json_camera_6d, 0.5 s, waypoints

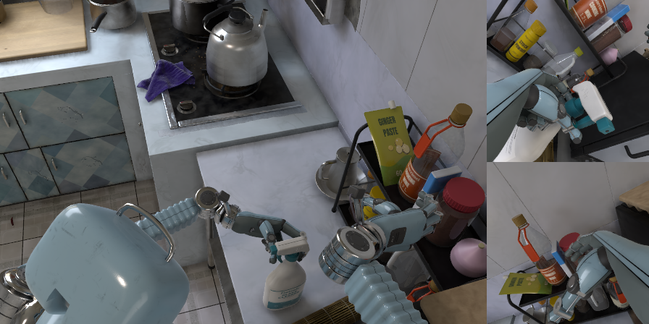R 294 72 927, -14 -38 91, 98 6 18, 108, tips 16 23 126, 25 155 127, 7 155 127, -11 156 122, -28 156 103. L 108 230 1153, 26 76 -59, -93 4 -35, 54, tips 15 -49 128, 26 -119 128, 7 -121 127, -9 -61 63, -21 -61 54. Camera 1236, 2 -67 -74
{"right": {"position": [0.294, 0.072, 0.927], "rotation": [0.127, -0.923, -0.363, 0.981, 0.064, 0.181], "gripper": 0.108, "thumb": [0.016, 0.023, 0.126], "index": [0.025, 0.155, 0.127], "middle": [0.007, 0.155, 0.127], "ring": [-0.011, 0.156, 0.122], "little": [-0.028, 0.156, 0.103]}, "left": {"position": [0.108, 0.230, 1.153], "rotation": [0.242, -0.644, -0.726, -0.935, 0.045, -0.352], "gripper": 0.054, "thumb": [0.015, -0.049, 0.128], "index": [0.026, -0.119, 0.128], "middle": [0.007, -0.121, 0.127], "ring": [-0.009, -0.061, 0.063], "little": [-0.021, -0.061, 0.054]}}

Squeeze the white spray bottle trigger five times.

{"right": {"position": [0.294, 0.072, 0.927], "rotation": [0.127, -0.923, -0.362, 0.981, 0.064, 0.181], "gripper": 0.108, "thumb": [0.016, 0.023, 0.126], "index": [0.025, 0.155, 0.127], "middle": [0.007, 0.155, 0.127], "ring": [-0.011, 0.156, 0.122], "little": [-0.028, 0.156, 0.103]}, "left": {"position": [0.102, 0.227, 1.150], "rotation": [0.313, -0.649, -0.693, -0.915, -0.010, -0.404], "gripper": 0.093, "thumb": [0.016, -0.033, 0.126], "index": [0.025, -0.143, 0.127], "middle": [0.007, -0.143, 0.126], "ring": [-0.010, -0.062, 0.068], "little": [-0.021, -0.062, 0.059]}}
